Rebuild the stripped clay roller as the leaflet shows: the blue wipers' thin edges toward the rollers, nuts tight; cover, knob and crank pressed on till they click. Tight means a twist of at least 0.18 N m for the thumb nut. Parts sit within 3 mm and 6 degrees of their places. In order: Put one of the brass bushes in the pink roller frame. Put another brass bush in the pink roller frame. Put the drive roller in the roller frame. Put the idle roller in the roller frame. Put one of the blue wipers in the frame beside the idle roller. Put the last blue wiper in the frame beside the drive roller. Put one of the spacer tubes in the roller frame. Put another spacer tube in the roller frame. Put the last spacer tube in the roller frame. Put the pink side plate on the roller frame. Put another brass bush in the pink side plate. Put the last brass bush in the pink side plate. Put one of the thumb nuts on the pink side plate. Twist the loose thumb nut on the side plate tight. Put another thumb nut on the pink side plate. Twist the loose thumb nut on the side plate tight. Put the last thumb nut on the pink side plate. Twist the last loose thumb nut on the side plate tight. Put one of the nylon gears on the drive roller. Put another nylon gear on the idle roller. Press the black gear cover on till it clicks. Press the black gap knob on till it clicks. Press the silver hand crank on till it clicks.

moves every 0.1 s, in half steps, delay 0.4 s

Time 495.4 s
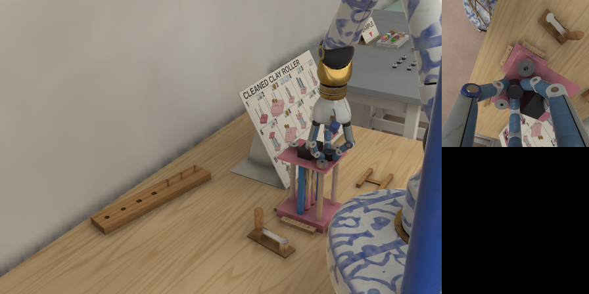C529 R555643504500600501421500561020t500481645i516508645m484508645e568517455

hold
Rt500516492i480489488m520489488
Rt500504499i495497498m505497498
Rt500499500i501500500m499500500
Rt500499500i501501500m499501500
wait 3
R500476500i499499500m501499500
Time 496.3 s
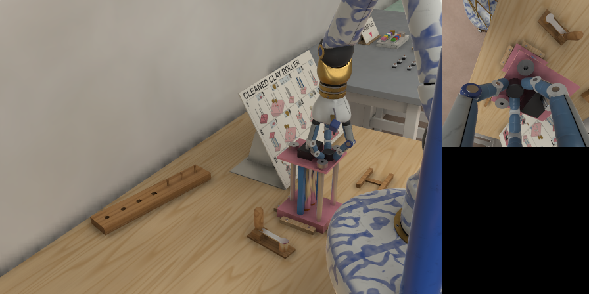C529 R555643504500600500420500561024t500479646i518509646m483509645e569517454

R500452500t500498500i501500500m499500500
R497446496500504500500t500497499i502501499m498501499
R495456493500512500500t500497500i502502500m497502500
R487472486498532499500t500496501i504503501m495504501
R477488479498550499500i504503501
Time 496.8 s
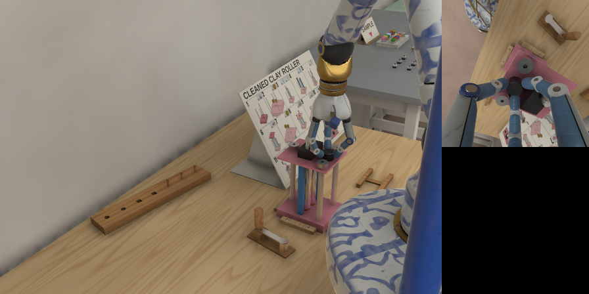C529 R555638504500600500420500561025t500478646i518509646m482509645e570515451

R470500471500562500500
R468506467500570500500
R466508466497574501500t500499500
R468508467497576501500m499501500
